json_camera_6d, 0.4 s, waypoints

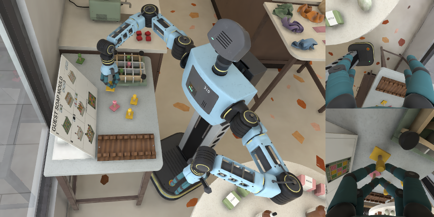R -276 -131 1367, -1 74 67, 84 -35 41, 14, tips 18 -13 130, 19 17 130, -19 4 130, -19 -7 130. L 106 293 1026, -16 56 81, -87 30 -38, 112, tips 19 66 131, 19 -66 131, -19 -66 131, -19 66 131. Base. Camera 2031, 16 -56 -81
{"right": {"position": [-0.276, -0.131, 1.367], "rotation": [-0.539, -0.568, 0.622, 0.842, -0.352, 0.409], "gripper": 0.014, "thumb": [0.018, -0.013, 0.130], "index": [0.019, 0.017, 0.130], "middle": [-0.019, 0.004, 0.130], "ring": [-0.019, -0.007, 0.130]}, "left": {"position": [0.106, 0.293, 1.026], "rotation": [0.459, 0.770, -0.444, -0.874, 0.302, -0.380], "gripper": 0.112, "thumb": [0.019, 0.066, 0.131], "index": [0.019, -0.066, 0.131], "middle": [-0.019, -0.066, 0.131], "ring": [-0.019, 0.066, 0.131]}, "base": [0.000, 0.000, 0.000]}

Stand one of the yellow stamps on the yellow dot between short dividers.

{"right": {"position": [-0.292, -0.207, 1.344], "rotation": [-0.047, -0.634, 0.772, 0.988, 0.084, 0.130], "gripper": 0.000, "thumb": [0.018, -0.003, 0.126], "index": [0.019, -0.001, 0.123], "middle": [-0.019, -0.014, 0.121], "ring": [-0.019, 0.010, 0.121]}, "left": {"position": [0.106, 0.293, 1.026], "rotation": [0.461, 0.768, -0.445, -0.873, 0.302, -0.383], "gripper": 0.112, "thumb": [0.019, 0.066, 0.131], "index": [0.019, -0.066, 0.131], "middle": [-0.019, -0.066, 0.131], "ring": [-0.019, 0.066, 0.131]}, "base": [0.000, 0.000, 0.001]}
